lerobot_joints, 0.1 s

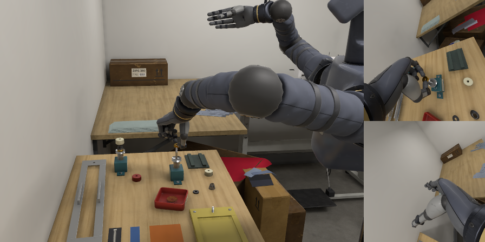R joints 120 72 -68 137 -126 97 -28, 462 -292 462, 91 37 -17, 37 -93 -4, 96, tips 15 -12 123, 21 106 124, 4 106 125, -13 107 122, -28 104 102. L joints 113 37 -116 108 87 -36 26, 535 51 105, 3 -3 -100, -66 75 -4, 6, tips 18 -31 107, 18 -60 108, 7 -44 67, -10 -42 59, -22 -40 54. Torso joints 627. Base. Camera 345 1055 545, 16 -93 -33, -98 -17 1
{"right_j1.pos": 120.1, "right_j2.pos": 72.0, "right_j3.pos": -67.8, "right_j4.pos": 136.6, "right_j5.pos": -125.7, "right_j6.pos": 96.6, "right_j7.pos": -27.8, "right_grip.pos": 100, "right_thumb_x.pos": 14.9, "right_thumb_y.pos": -12.0, "right_thumb_z.pos": 123.1, "right_index_x.pos": 21.1, "right_index_y.pos": 105.6, "right_index_z.pos": 124.2, "right_middle_x.pos": 3.9, "right_middle_y.pos": 106.3, "right_middle_z.pos": 125.3, "right_ring_x.pos": -12.5, "right_ring_y.pos": 106.7, "right_ring_z.pos": 121.6, "right_little_x.pos": -28.2, "right_little_y.pos": 104.4, "right_little_z.pos": 102.2, "left_j1.pos": 113.4, "left_j2.pos": 36.8, "left_j3.pos": -116.3, "left_j4.pos": 107.9, "left_j5.pos": 87.5, "left_j6.pos": -36.4, "left_j7.pos": 26.3, "left_grip.pos": 6, "left_thumb_x.pos": 17.8, "left_thumb_y.pos": -31.0, "left_thumb_z.pos": 107.0, "left_index_x.pos": 18.4, "left_index_y.pos": -59.7, "left_index_z.pos": 107.9, "left_middle_x.pos": 6.5, "left_middle_y.pos": -43.7, "left_middle_z.pos": 66.5, "left_ring_x.pos": -10.0, "left_ring_y.pos": -41.6, "left_ring_z.pos": 58.8, "left_little_x.pos": -21.8, "left_little_y.pos": -40.2, "left_little_z.pos": 53.8, "t1.pos": 626.7, "forward.pos": 0.0, "left.pos": 0.0, "turn_left.pos": 0.0}

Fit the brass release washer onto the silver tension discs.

{"right_j1.pos": 120.1, "right_j2.pos": 71.9, "right_j3.pos": -67.8, "right_j4.pos": 136.6, "right_j5.pos": -125.7, "right_j6.pos": 96.6, "right_j7.pos": -27.8, "right_grip.pos": 100, "right_thumb_x.pos": 14.9, "right_thumb_y.pos": -12.0, "right_thumb_z.pos": 123.1, "right_index_x.pos": 21.1, "right_index_y.pos": 105.6, "right_index_z.pos": 124.3, "right_middle_x.pos": 3.9, "right_middle_y.pos": 106.3, "right_middle_z.pos": 125.3, "right_ring_x.pos": -12.6, "right_ring_y.pos": 106.7, "right_ring_z.pos": 121.6, "right_little_x.pos": -28.2, "right_little_y.pos": 104.3, "right_little_z.pos": 102.2, "left_j1.pos": 113.1, "left_j2.pos": 36.8, "left_j3.pos": -116.3, "left_j4.pos": 107.8, "left_j5.pos": 87.3, "left_j6.pos": -36.3, "left_j7.pos": 26.3, "left_grip.pos": 3, "left_thumb_x.pos": 17.3, "left_thumb_y.pos": -32.7, "left_thumb_z.pos": 105.1, "left_index_x.pos": 18.7, "left_index_y.pos": -56.6, "left_index_z.pos": 106.7, "left_middle_x.pos": 6.5, "left_middle_y.pos": -43.7, "left_middle_z.pos": 66.7, "left_ring_x.pos": -10.1, "left_ring_y.pos": -41.3, "left_ring_z.pos": 59.4, "left_little_x.pos": -21.1, "left_little_y.pos": -40.3, "left_little_z.pos": 54.4, "t1.pos": 626.7, "forward.pos": -0.1, "left.pos": 0.0, "turn_left.pos": 0.0}
